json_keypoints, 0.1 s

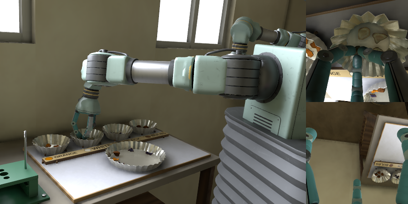R 448 -64 258, 0 0 -100, 0 100 0, 142, tips 0 -82 147, 71 41 147, -71 41 147. L 531 515 47, -8 15 -99, 66 -73 -16, 6, tips 0 10 146, 11 -5 145, -10 -5 145. Base. Camera -560 646 468, 91 -33 -24, -32 -94 9
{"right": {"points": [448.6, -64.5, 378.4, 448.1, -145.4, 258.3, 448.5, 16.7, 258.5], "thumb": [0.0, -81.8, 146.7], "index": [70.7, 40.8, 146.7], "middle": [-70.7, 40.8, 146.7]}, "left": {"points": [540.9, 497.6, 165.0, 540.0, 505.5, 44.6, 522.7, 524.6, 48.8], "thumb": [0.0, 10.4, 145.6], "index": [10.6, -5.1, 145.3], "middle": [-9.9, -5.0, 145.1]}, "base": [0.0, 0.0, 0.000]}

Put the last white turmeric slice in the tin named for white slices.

{"right": {"points": [448.6, -64.5, 378.5, 448.0, -145.3, 258.3, 448.3, 16.8, 258.6]}, "left": {"points": [542.7, 498.4, 150.6, 539.9, 509.8, 30.8, 526.8, 524.5, 34.1], "thumb": [0.0, 7.3, 144.1], "index": [5.0, -2.6, 142.5], "middle": [-5.9, -3.1, 142.8]}, "base": [0.0, 0.1, -0.001]}
